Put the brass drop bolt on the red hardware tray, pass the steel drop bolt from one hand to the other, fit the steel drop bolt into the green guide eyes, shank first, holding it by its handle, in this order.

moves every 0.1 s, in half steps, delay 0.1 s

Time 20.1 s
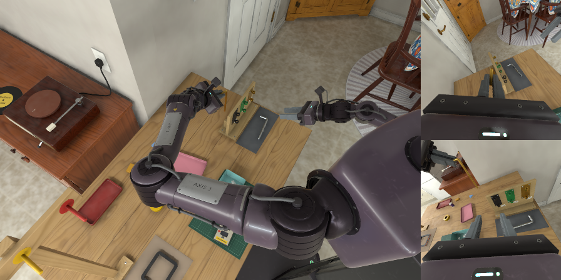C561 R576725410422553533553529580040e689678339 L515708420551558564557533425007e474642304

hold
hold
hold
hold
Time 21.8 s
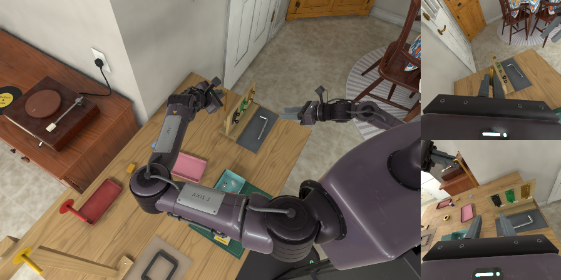C561 R576725410422553533553529580040e692689342 L515708420551558564557533425007e471650301

Re503532518 Le498524501
Re501534518 Le499526502
Re501534518 Le499526502
Re501534518 Le499526502
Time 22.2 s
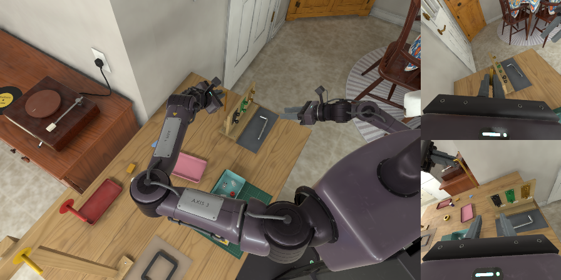C561 R576725410422553533553529580040e694695345 L515708420551558564557533425007e470656301

Re500534521 Le499526502
Re500534523 Le499526502
Re498534523 Le499526504
Re498532523 Le499526504
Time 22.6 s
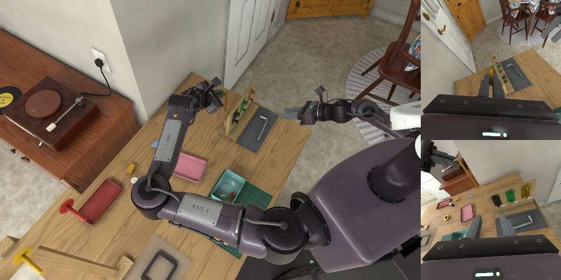C561 R576725410422553533553529580040e695702348 L515708420551558564557533425007e470661300

Re499530525 Le501526504
Re497530526 Le501526504
Re497530526 Le502526506
Re496528528 Le502526506
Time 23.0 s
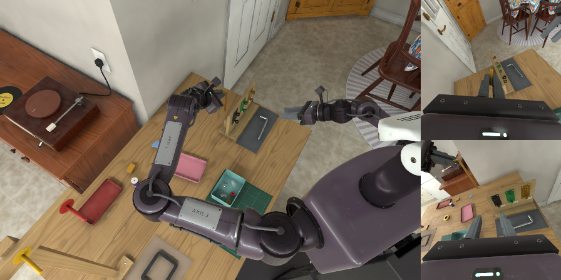C561 R576725410422553533553529580040e695709353 L515708420551558564557533425007e470667300

Re496528528 Le502526506
Re496528528 Le502524506
Re496526528 Le502524508
Re494524529 L501498498e502524508
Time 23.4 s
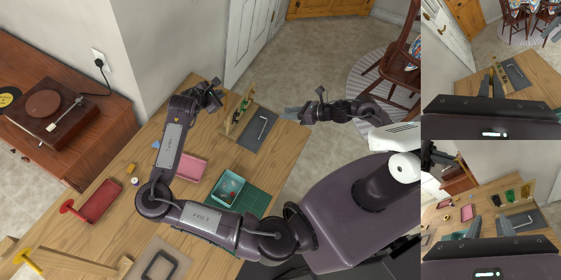C561 R576725410422553533553529580040e694715358 L515708420551558564557533425007e469672300

R501500498e494522529 Le502524508
Re494522529 Le502524508
Re494522529 Le502524508
Re493518527 Le504520507
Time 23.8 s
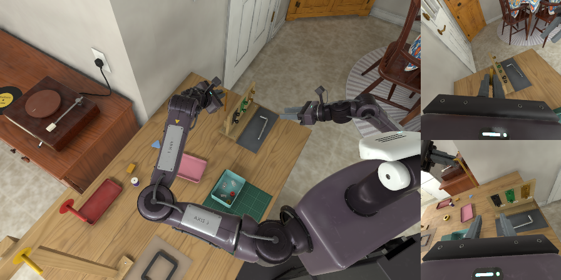C561 R576725410422553533553529580040e694720363 L515708420551558564557533425007e470677301

Re493514521 Le502516508
Re494512516 Le502512506
Re496510514 L501500498e502510506
Le502510506
